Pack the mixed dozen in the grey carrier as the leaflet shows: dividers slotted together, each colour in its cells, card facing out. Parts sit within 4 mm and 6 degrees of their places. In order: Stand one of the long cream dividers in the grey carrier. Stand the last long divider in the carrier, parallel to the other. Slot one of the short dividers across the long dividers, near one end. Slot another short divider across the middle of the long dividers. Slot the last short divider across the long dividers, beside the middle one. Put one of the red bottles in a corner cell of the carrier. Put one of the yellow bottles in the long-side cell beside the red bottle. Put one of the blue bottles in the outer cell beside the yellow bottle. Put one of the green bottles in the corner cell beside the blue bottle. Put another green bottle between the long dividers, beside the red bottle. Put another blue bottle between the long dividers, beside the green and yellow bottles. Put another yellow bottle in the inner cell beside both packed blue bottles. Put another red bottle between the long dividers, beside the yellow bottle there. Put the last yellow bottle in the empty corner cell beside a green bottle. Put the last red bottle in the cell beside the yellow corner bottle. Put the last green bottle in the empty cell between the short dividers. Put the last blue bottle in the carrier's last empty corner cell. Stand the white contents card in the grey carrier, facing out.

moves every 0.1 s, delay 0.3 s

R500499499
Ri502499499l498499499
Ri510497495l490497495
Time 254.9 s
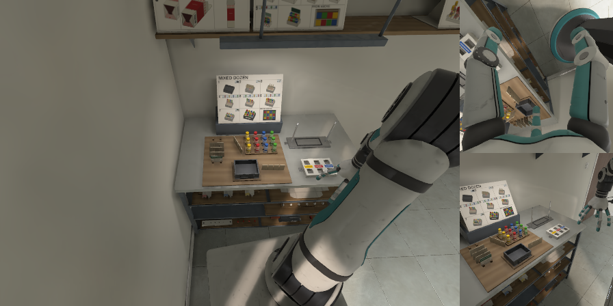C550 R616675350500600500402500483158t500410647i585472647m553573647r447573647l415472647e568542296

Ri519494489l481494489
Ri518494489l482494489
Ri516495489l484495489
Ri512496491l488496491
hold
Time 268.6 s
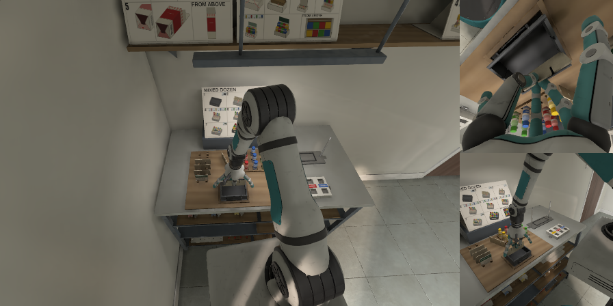C550 R506720383495600504497496600002t500493647i598468640m507508648r494508648l403469641e523568334

R501511499
R502511499
R501509499
R501506499t500504498m496496497r504497497
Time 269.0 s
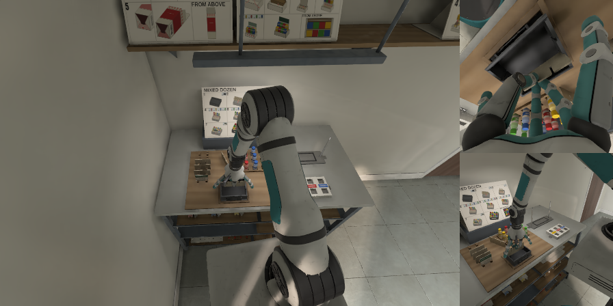C550 R506724383495600504497496600002t500493647i598468640m507508648r494508648l403469641e522570336

R501504499t500501499m499499499r501499499
Rt500499500m500501500r499500500
R501500500
Rt500499500m501500500r500501500
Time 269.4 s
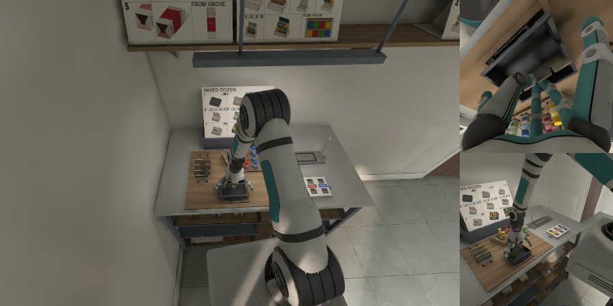C550 R506727383495600504497496600003t500493647i598468640m507508648r493509648l403469641e522573337

Rt500499500m501501500r500501500
R501498499t500497500m502502500r499503500
R501492499t500493500i505498497m503504499r497504499l495498497
R501484499t500499500i509497493m499499499r501499499l491497494
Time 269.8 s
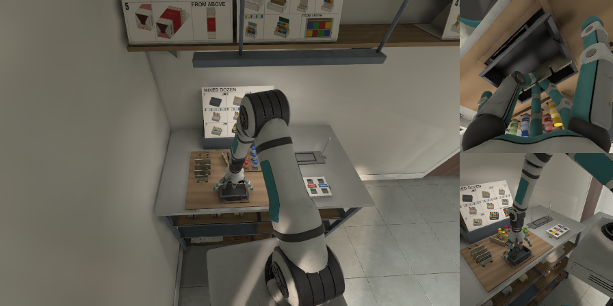C550 R506727383495600504497496600006t500491647i598468640m508509648r492510649l403469641e521573338

R501473500500501500500t500498500i511497492m500501499r500500499l488496492
R501467503499503500500t500496500i509497493m501503500r499502499l490497492
R499472510499509500500i506498495r498503499
R496483518499515500500i503499497m502502500l496499497
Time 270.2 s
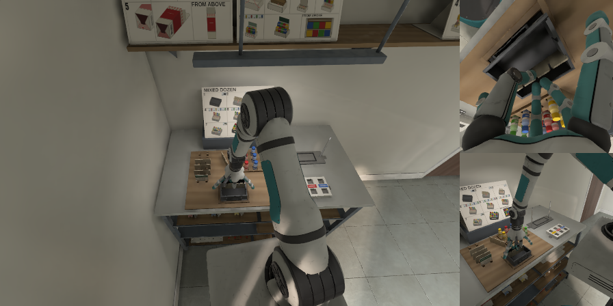C550 R506720383495600504497496600010t500488647i606466635m508511647r492511648l395466635e522568334

R493493526498521500500l498499498
R492498532498526500500
R492500534498528500500
R492501534498528500500
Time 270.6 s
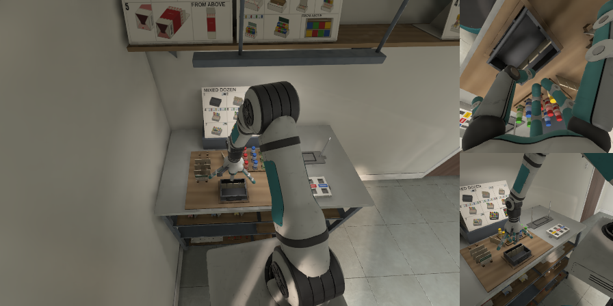C550 R504712391496600503519498598018t500483647i612464630m510513647r490514647l388464630e523566333

R492503534499528500500
R492505534499528499500
R492507533499528499500
R492509533500527499500
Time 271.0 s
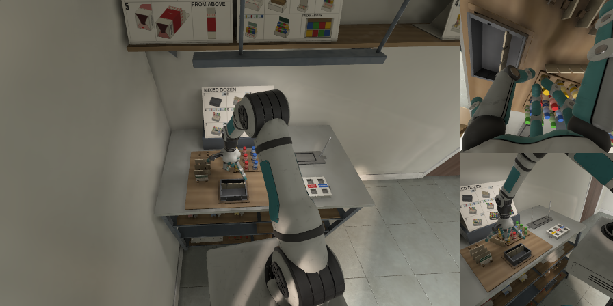C550 R500713407498600501558500581018t500483647i612464629m510513647r490514647l388463629e521576339

R493511529500524500500
R494514524500521500500
R497515515500514500500
R499513507500506500500
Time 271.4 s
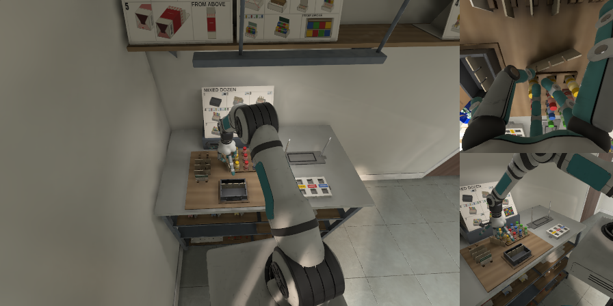C550 R496718421500600500586501551018t500483647i612464629m510513647r490514647l388463629e519590345

R500507502
R501501499501500500500
R501499499
hold
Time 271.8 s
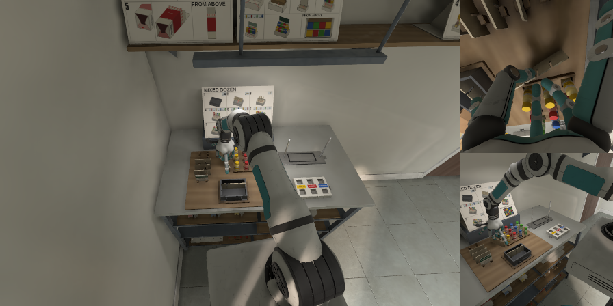C550 R494724426500600499592500539018t500483647i612464629m510513647r490514647l388463629e518599348

R501500499
R501504499
R501508499t500502500m499499500r501499500
R501510499
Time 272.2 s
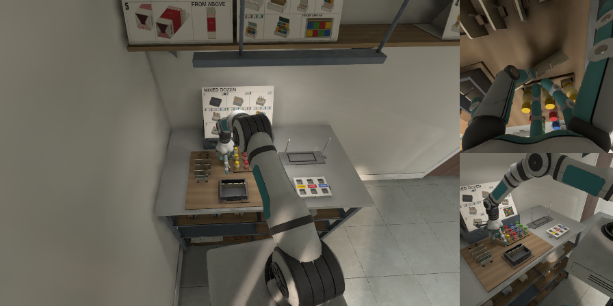C550 R494724426500600500592500539018t500483647i612464629m510513647r490514647l388463629e518599348

R501509499t500502500m498499500
R501507499t500505500m497496500r503496500
R501504499t500506500m496496500r503496500
R501501500t500506500m496495500r503495500
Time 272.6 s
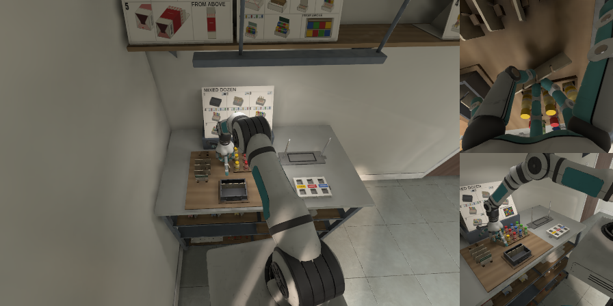C550 R494728426500600500592500539015t500485647i612464629m510513647r491513647l388463629e518602349

Rt500506499m496495499r503495499
Rt500506499m495494501r504495499
Rt500501499m496495501r505494501
Rt500504497i499500501m497496496r503497497l501500501
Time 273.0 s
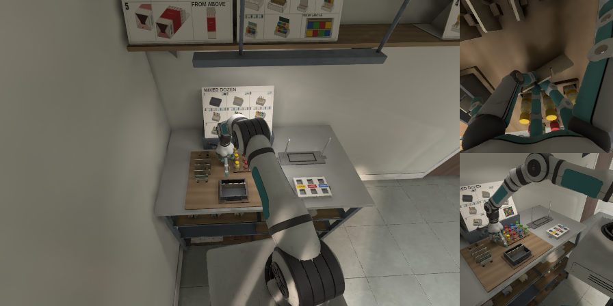C550 R494729426500600500592500539004t500491647i612464629m506508648r493509647l388463629e517603349

Rt500506496i496501503m496495494r504496495l505502504
R501498498i495502505l506502505
R501491498t500505498i494502505m496496496l506502505
R502484496501498500500i494502505l505502504
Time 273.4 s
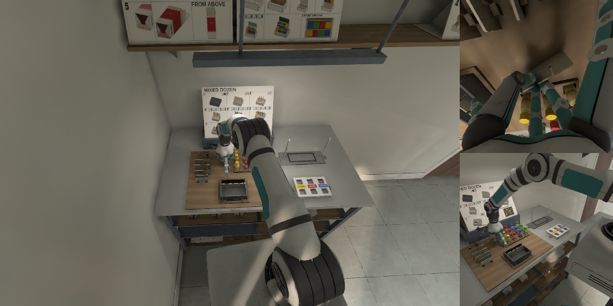C550 R494729426500600500592500539002t500492647i611464630m506507649r493507648l389464631e517603349

R504478487500491500500i494502505l506502504
R506475476500484500500i494502504l506502504
R508477467500479499500i494502504
R509480461500474499500i496501502l503501502
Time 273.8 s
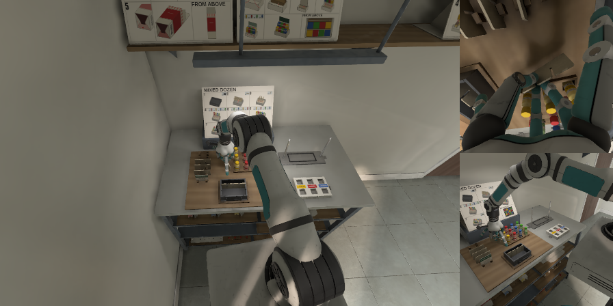C550 R495724423500600500589500545002t500493647i604466636m506508648r493508647l396466636e518596347

R510483459499472499500i497501502l503501502
R511485459499472499500
R511488458499472499500
R510490457499471499500
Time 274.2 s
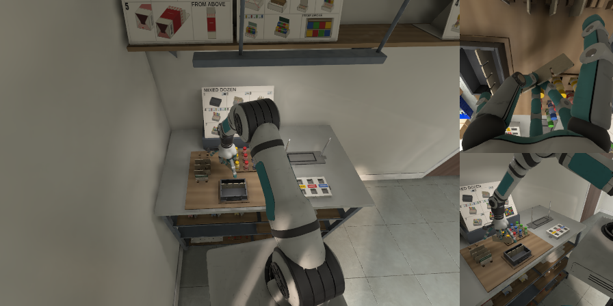C550 R498715407501600501567499575002t500493647i599468640m506508648r493508647l401468639e519578340

R510493457498471499500
R510496458498472499500
R509501463499475499500
R508505469499479499500
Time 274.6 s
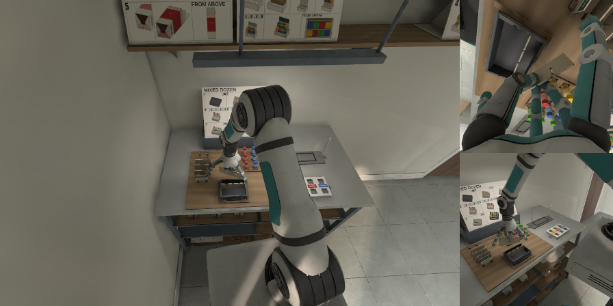C550 R503711389502600501528499596002t500493647i597468641m506508648r493508647l402468640e520565332

R506510480499486499500
R503512490499494500500
R502508496499498500500
hold
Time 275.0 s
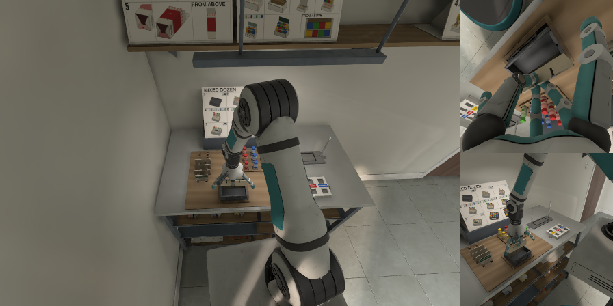C550 R506713376504600500497500600002t500493647i597468641m506508648r493508647l402468640e520562329

Rm497496497r504496497
hold
R501500499
R501506499
R501511499501501501500
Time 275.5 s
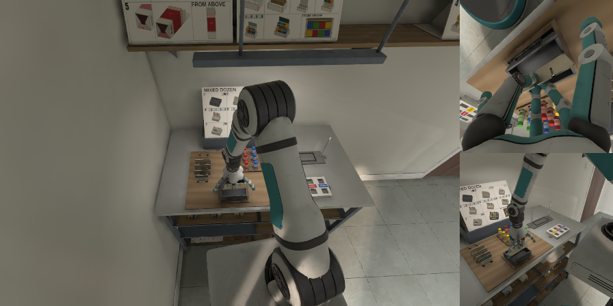C550 R506715375504600500495501600003t500493647i597468641m506508648r494508647l402468640e520563330

R500510499
R500507499
R502505499500499502500
R504505499500499504500
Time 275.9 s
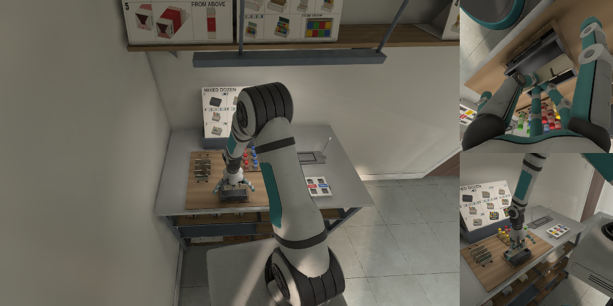C550 R506719375503600500496500600003t500493647i597468641m507508648r494508647l402468640e519565331

hold
hold
hold
R501504499
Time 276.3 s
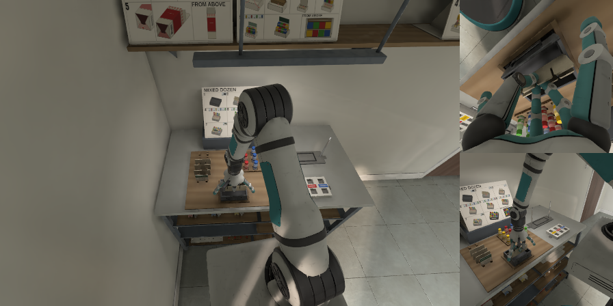C550 R506722375500600500495500600003t500493647i597468641m507508648r494509647l402468640e520567333

R501510499
R501512500
R501511500
R501508499
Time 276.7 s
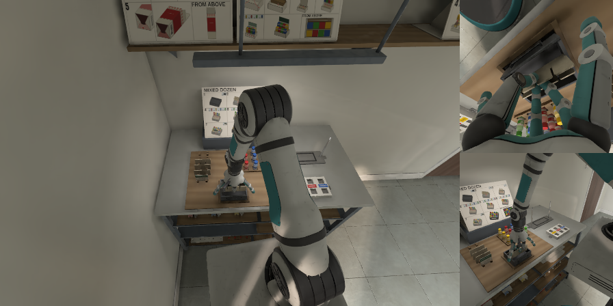C550 R506724375500600500495500600003t500493647i597468641m507509648r494509647l402468640e520569334

R501506499t500503498m498497498r504497498
R501504499t500501499m499499499r501499499
Rt500499500m500501500r499500500
R501500499r499500500
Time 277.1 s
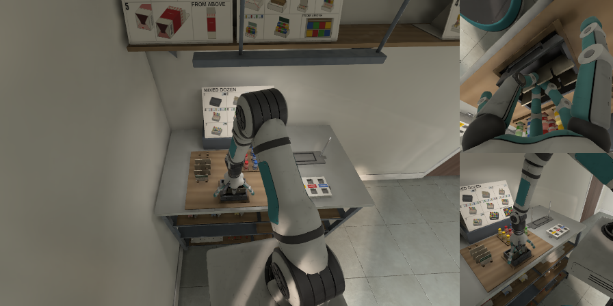C550 R506728375500600500495500600003t500493647i597468641m507509648r494509647l402468640e519572336

Rt500499500m500501500r499501500
Rt500499500m501501500
R501498500t500497500m502502500r498503500
R501491500t500493500i505498497m503503499r498504499l495498497
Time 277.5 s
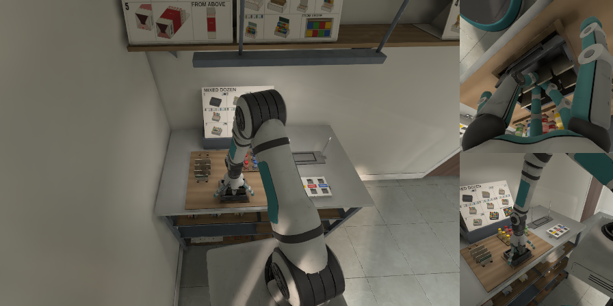C550 R506729375500600500495500600006t500492647i597468641m507510648r492510648l402468640e519572337

R501482500t500498500i510497493m499499499r501500499l491497494
R500471500t500497500i511496492m500501499r499501500l489496492
R496464503t500498500i509497492m500501499l491497493
R486471509t500497500i506498494r499501500l494498495
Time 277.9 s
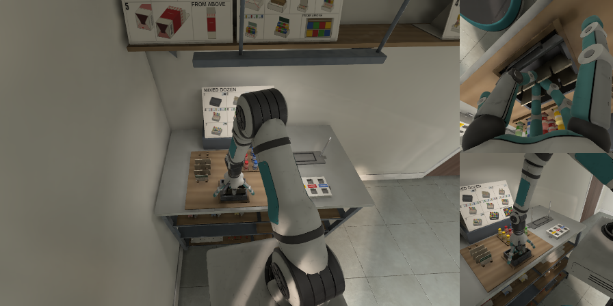C550 R506725375500600500495500600012t500487647i602467638m509512647r491512647l398467638e520570335

R475483517i504499496l496499497
R465492524
R459497528l499500499
R457500528
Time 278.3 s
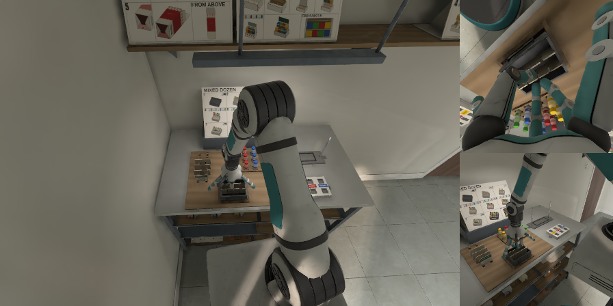C550 R499713380500600501495499600015t500485647i611464630m509512646r491512647l388464630e518564330

R458502528l499499498
R458506528l497499497
R459509528
R463512526
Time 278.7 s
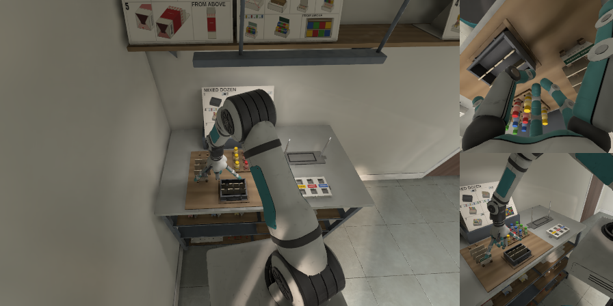C550 R481713392500600500495500600015t500485647i612464629m509512646r491513647l390464632e510573333

R468515522
R480516514
R491514506
R498508501
